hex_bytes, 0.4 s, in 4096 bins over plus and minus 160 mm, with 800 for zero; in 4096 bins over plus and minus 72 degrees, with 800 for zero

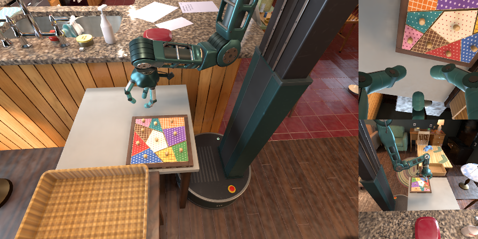R -139 488 496, -26 97 -5, -21 -11 -97, 40, tips 0 -28 152, 24 14 152, -25 15 152. Base. Camera 1414, 1 77 63, 100 -2 0

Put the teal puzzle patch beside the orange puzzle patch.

done
